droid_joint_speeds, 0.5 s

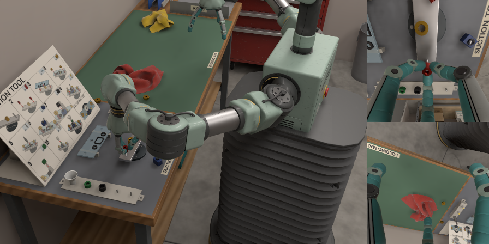R joints 112 41 -77 109 -118 141 110, 410 -191 1058, 0 0 -100, 0 100 0, 142, tips 0 -82 147, 71 41 147, -71 41 147. L joints 116 65 -117 105 -110 99 -132, 453 382 881, 1 -3 -100, -76 -65 1, 10, tips 0 12 146, 12 -6 146, -11 -7 146. Torso joints 248. Base. Camera -160 1190 1784, 35 -70 -63, -90 -45 0

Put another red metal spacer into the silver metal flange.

[0.00, 0.00, 0.00, 0.00, 0.00, 0.00, 0.00, 0.00, 0.000, 0.000, 0.000, 0.000, 0.000, 0.000, 0.000, 0.000, 0.000, -0.08, 0.01, 0.00, 0.01, -0.02, -0.09, 0.05, 1.00, 0.000, 0.000, 0.000, 0.000, 0.000, 0.000, 0.000, 0.000, 0.000, 0.000, 0.000, 0.000, 0.000]
